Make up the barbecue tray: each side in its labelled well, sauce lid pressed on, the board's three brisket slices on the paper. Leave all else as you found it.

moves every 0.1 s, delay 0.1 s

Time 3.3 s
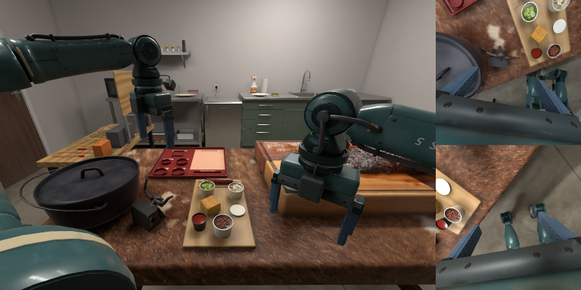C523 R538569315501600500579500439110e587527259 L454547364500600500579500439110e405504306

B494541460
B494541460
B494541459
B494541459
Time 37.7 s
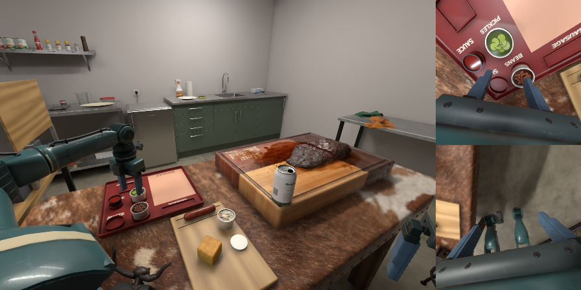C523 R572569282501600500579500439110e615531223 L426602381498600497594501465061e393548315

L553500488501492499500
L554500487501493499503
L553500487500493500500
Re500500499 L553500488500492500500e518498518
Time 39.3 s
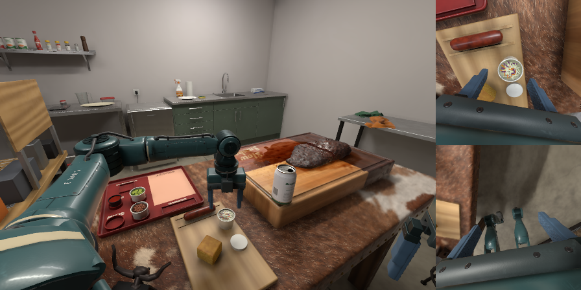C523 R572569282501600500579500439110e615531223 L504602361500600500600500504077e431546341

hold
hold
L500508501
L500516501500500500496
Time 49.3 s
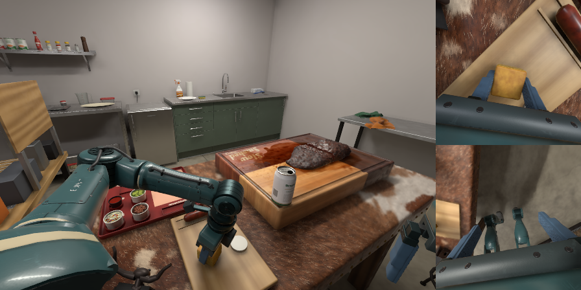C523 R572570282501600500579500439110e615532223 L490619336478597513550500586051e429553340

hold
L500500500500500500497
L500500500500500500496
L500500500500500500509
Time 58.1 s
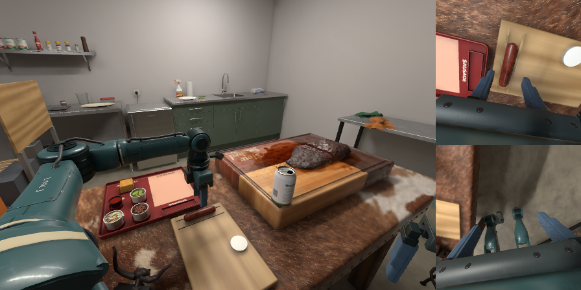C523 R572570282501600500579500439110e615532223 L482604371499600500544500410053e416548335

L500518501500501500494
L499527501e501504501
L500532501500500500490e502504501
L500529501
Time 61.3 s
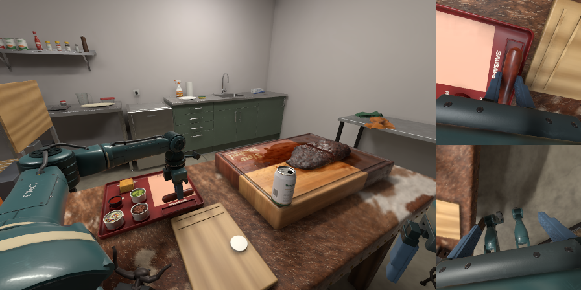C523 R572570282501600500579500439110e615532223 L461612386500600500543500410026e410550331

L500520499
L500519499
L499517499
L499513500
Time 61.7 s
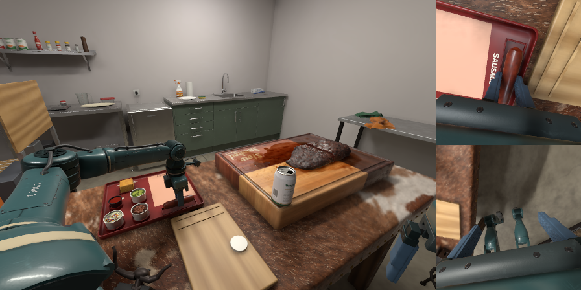C523 R572570282501600500579500439110e615532223 L461620385499600500543500410026e410550331

L500507500
L500503499500500500510
L500500499500500500507
L500500500
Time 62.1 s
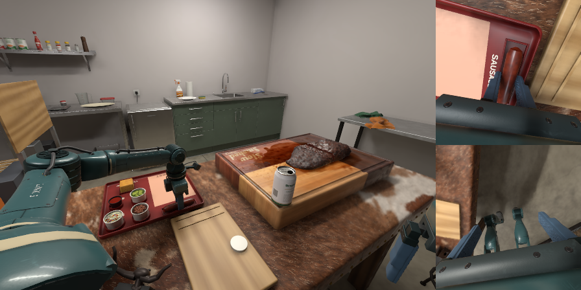C523 R572570282501600500579500439110e615532223 L461622385500600500543500410033e411551331

hold
hold
hold
L500490500
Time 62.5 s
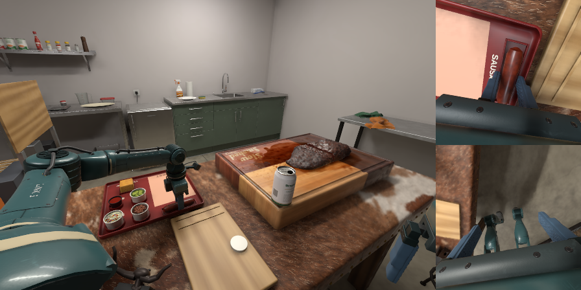C523 R572570282501600500579500439110e615532223 L461622385500600500543500410033e411551331

L501478499
L504463497
L510456492500500500508
L523465482
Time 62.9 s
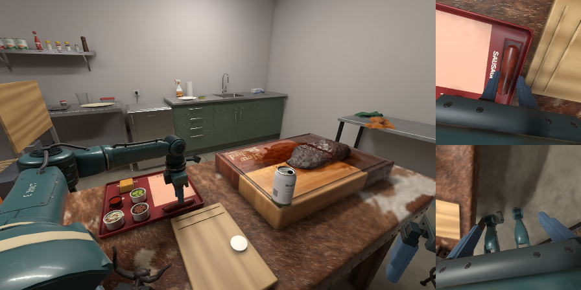C523 R572570282501600500579500439110e615532223 L463608384500600501543501410034e409548330

L536481472500500500514
L543494466
Re500500500 L545499465499500500507e515496510
L545500465
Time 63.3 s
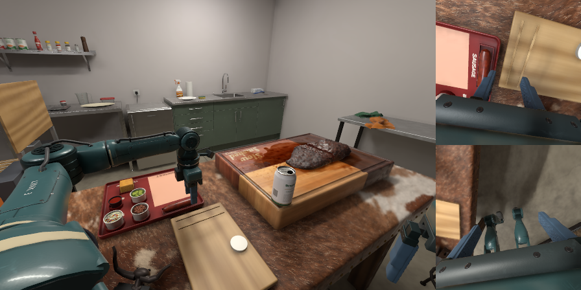C523 R572570282501600500579500439110e615532223 L476603373500600501543501410052e411548332

L545500465499501500507
L544501465
L544500465500500500507
L544500465
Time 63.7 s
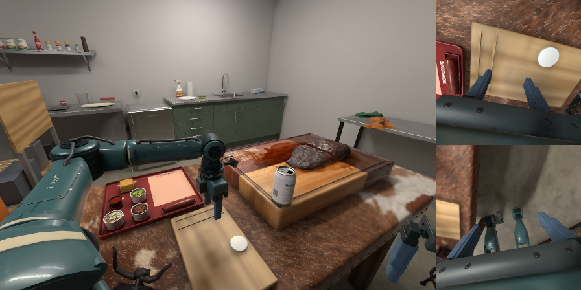C523 R572570282501600500579500439110e615532223 L497603356499600500543501410069e424547338

Re500500500 L543500466500500500503e534497512
L534500473e530497509
L524499481e521498506
L512500491e510499502
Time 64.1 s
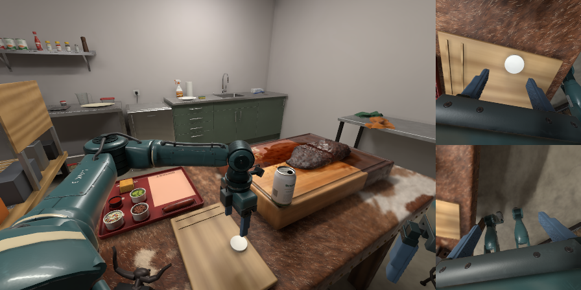C523 R572570282501600500579500439110e615532223 L511603345499600501543501410072e434546342

L504500497
hold
hold
hold
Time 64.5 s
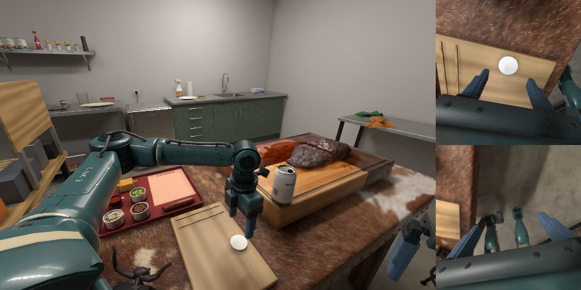C523 R572569282501600500579500439110e615531223 L513602343500600500543501410072e437545342

hold
L500510500
L500520500
L500532500
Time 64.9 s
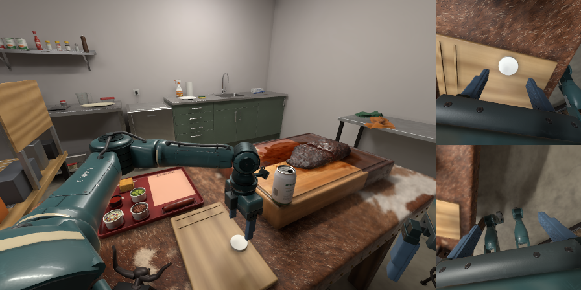C523 R572569282501600500579500439110e615531223 L513605343500600500543500410072e437546343

L500537500500500500491
L500533499
L500524500
L500513500
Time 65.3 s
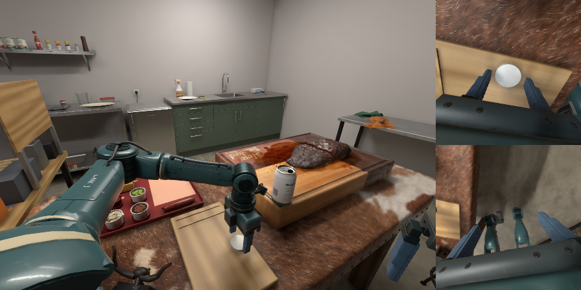C523 R572569282501600500579500439110e615531223 L513618343499600500543500410063e438551342

hold
hold
L500500500500500500478
hold
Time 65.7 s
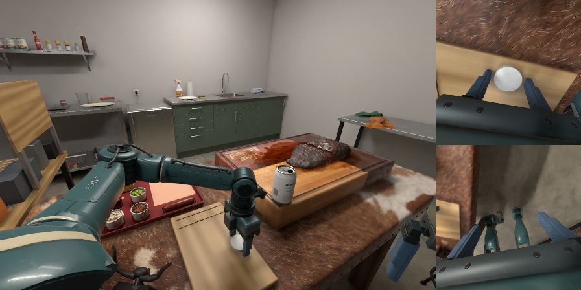C523 R572569282501600500579500439110e615531223 L513621343500600500543500410061e438553343

hold
hold
hold
hold
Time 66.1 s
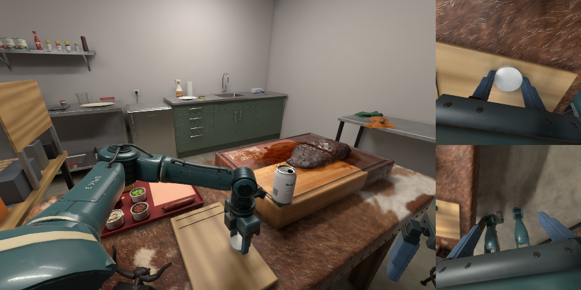C523 R572569282501600500579500439110e615531223 L513621343500600500543500410050e438553343

L500490500
L499479500
L495465502500499499500e492483499
L487459505500497500500
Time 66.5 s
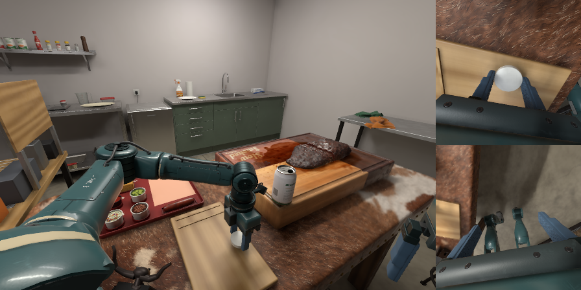C523 R572569282501600500579500439110e615531223 L512615343500600500543500410050e438551342

L471467510500493500500
L458482515499491500500
L450493518499489500500
L449498519500489500500
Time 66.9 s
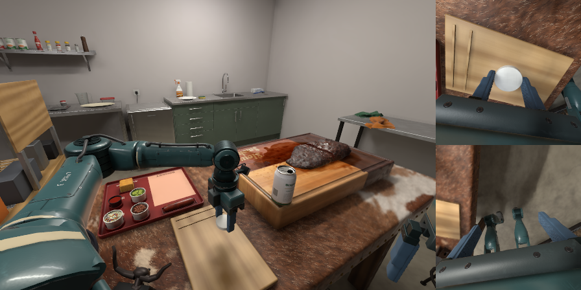C523 R572570282501600500579500439110e615532223 L499604348500600500552500415050e426546339

L449500519500489501500
L448501519500489501500
L449501519500489500500
L449500519500488500500
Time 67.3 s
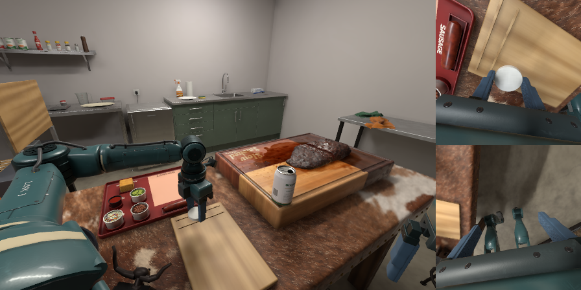C523 R572570282501600500579500439110e615532223 L475604358500600500567500425050e405548328

L449500519500488500500
L449500519500489501500
L449500519500489501500
L448500519500489500500
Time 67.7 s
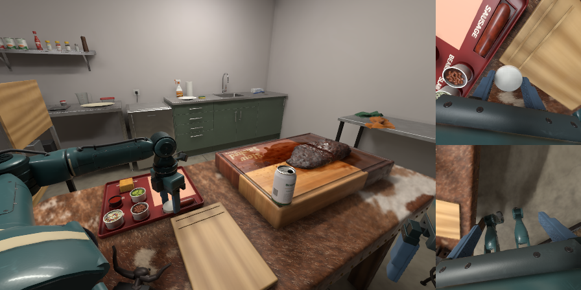C523 R572570282501600500579500439110e615532223 L457603365500600500577500436050e397548320

L448500519500489500500
L449500519500489500500
L449500519501488501500
L450500519501488501500
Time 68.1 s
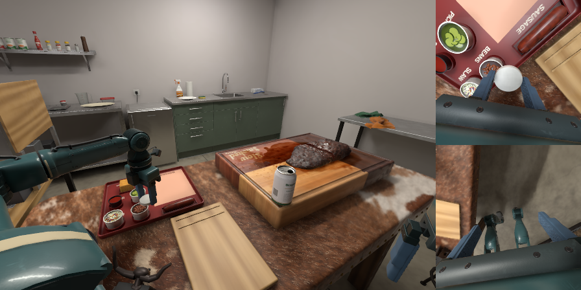C523 R572570282501600500579500439110e615531223 L435604373501600499586499449050e391548313

L449500519500489501500
L449500519500489500500
L449501519500489500500
L452500518501489500500
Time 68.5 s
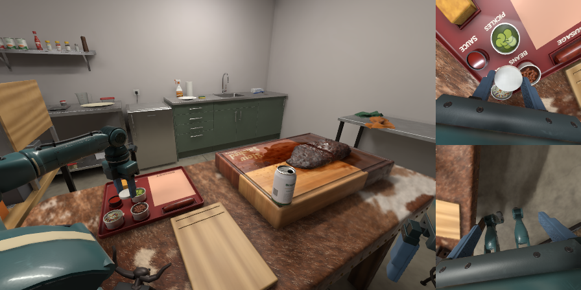C523 R572570282501600500579500439110e615531223 L411604382501600499594499466050e389547310

L462500514501492501500
L474500510501494501500
L487500506
hold
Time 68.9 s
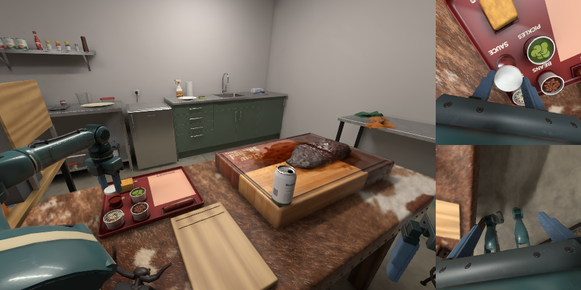C523 R572570282501600500579500439110e615531223 L399604387500600500597500475050e390547312

hold
hold
hold
L500509500
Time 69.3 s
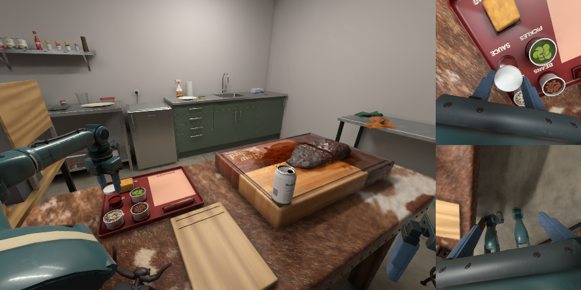C523 R572570282501600500579500439110e615531223 L399604387500600500597500475050e390547312

L500517501
L500524502
L500525502
L500521501
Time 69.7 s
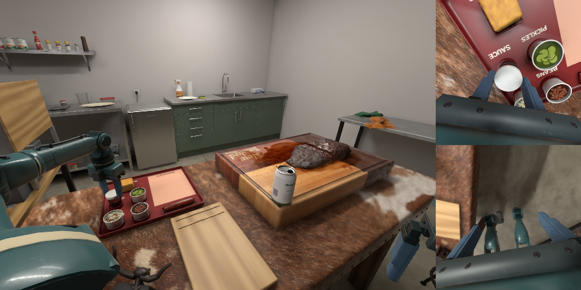C523 R572570282501600500579500439110e615531223 L399612388500600500597500475050e391548313

L500514501
L500509500
L500507500
L500509500
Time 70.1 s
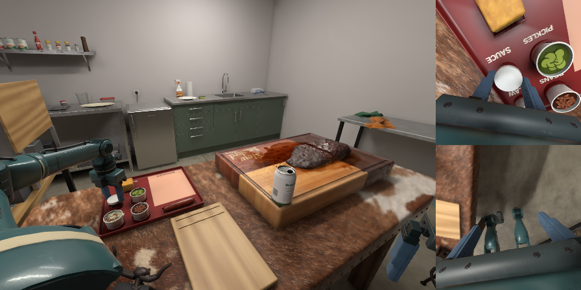C523 R572570282501600500579500439110e615532223 L399616388500600501597500475050e391548314

L500511500
hold
hold
hold
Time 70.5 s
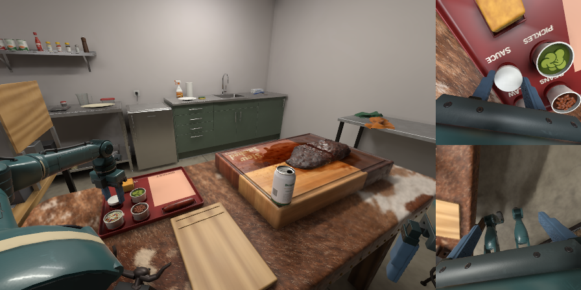C522 R572570282500600500579500439110e615532224 L399617389500600501597500475050e391548315

L500506500
L500503500499500500512
L500502500
hold
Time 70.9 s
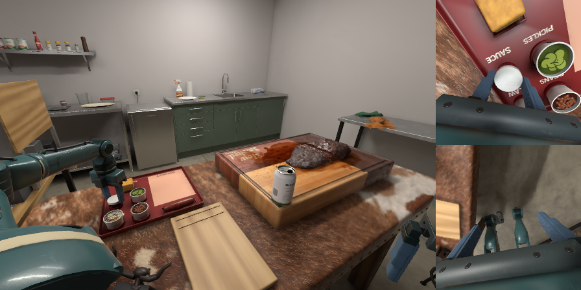C523 R572570282501600500579500439110e615531223 L399617388500600500597500475060e392548314

hold
L500497500
L500489500
L501478500
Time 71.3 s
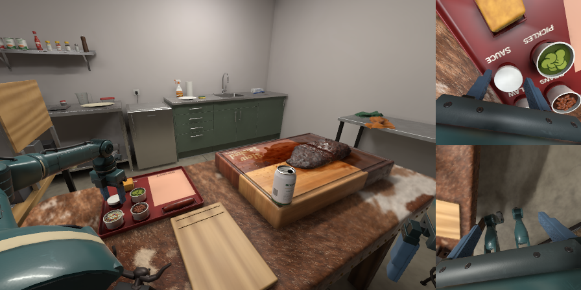C523 R572569282501600500579500439110e615531223 L399615388500600500597500475062e392548313

L506463500500499500500
L514455500499497500497
L531461501499493500500
L546474503500490500500
